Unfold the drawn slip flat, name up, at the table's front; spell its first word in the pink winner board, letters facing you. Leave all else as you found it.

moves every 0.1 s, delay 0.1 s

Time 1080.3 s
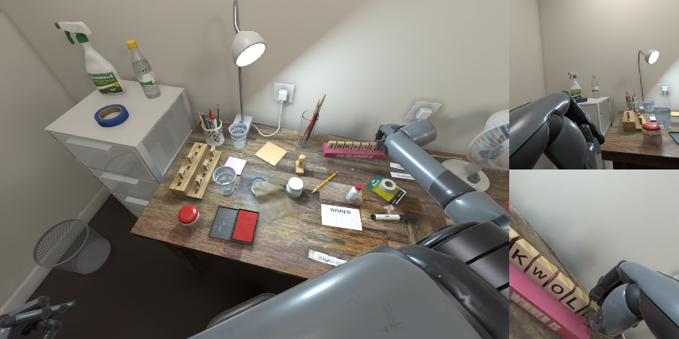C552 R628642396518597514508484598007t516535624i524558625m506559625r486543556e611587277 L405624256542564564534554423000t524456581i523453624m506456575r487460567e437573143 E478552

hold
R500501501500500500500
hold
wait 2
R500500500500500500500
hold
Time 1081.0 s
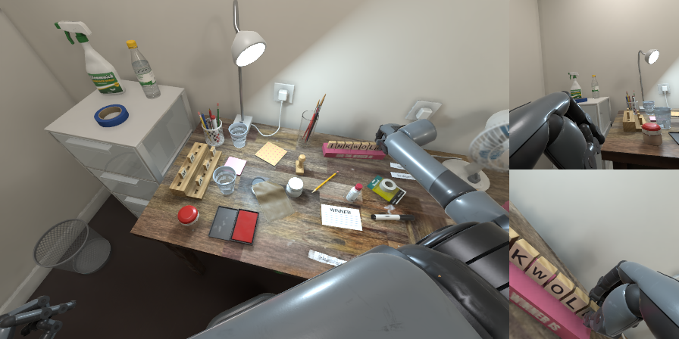C552 R628642395518597513508485599007t517535624i524558625m506559625r486543556e611586276 L405624256542564564534554423000t524456581i523453624m506456575r487460567e437573143 E478552

hold
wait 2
Rt501507498i500496499m500497499
Rt500499500i500499500m500499500
R500501501i500501500m500501500
Rt500499500i500502500m500502500
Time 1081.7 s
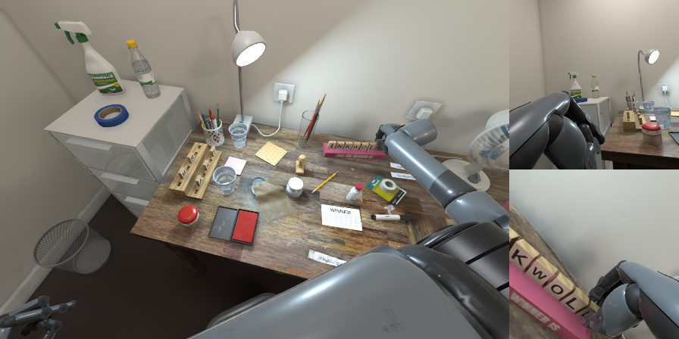C552 R628642395518597514508485598010t516533624i525559625m506560625r486543556e611586276 L405624256542565564534554423000t524456581i523453624m506456575r487460567e437573143 E478552

Rt500499500i500503500m500503500
R500500500t500498500i500503500m500503500
Rt500492500i501508500m500508500r500499504
Rt501488500i501512500m500512500r500497506
Rt501487500i501513500m500512500r500497507
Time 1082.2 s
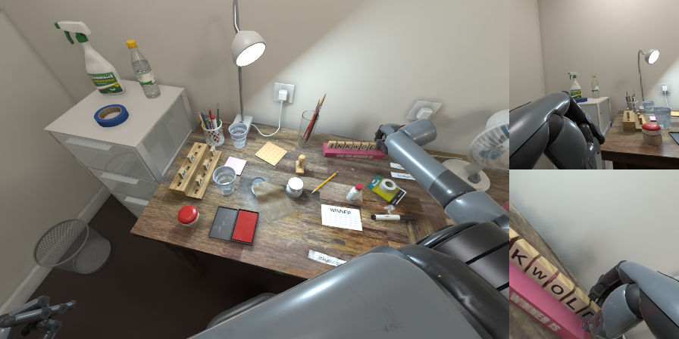C552 R628642395518597514508485598026t517526624i525568625m506569625r487541560e611587276 L405624256542565564534554423000t524456581i523453624m506456575r487460567e437573143 E478552

Ri501508500r500499505
Rr500500504
Rt500499500
Rr500500502
hold
R500495500
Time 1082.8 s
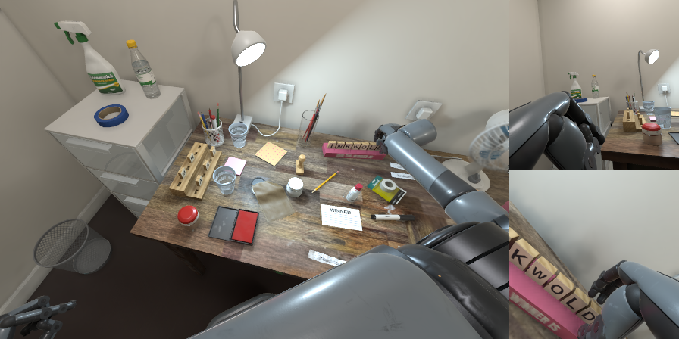C552 R628642395518597514508485598042t517518624i526576625m506576625r487540566e611587276 L405624256542565564534554423000t524456581i523453624m506456575r487460567e437573143 E478552

R500487500
R500476496501500501500
R500466489501499501500
R500466477501497502500
R500474462502496503500
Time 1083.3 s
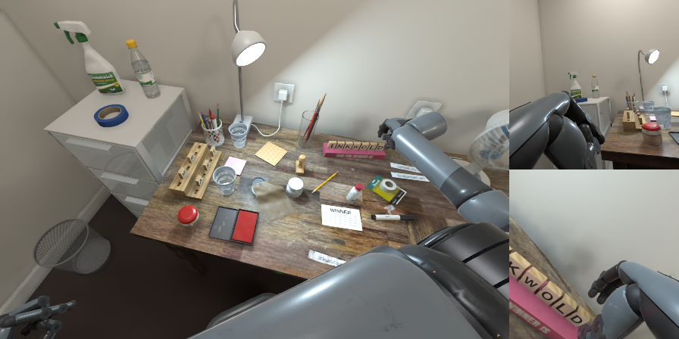C552 R627630392517597516507483598042t517518624i526576625m506576625r487540567e616580269 L405624256542565564534554423000t524456581i523453624m506456575r487460567e437573143 E478552

R500480453503495504500
R500482451504495505500
R500483451504495504500
R500484451503495504500
R499483451503495505500e491495449
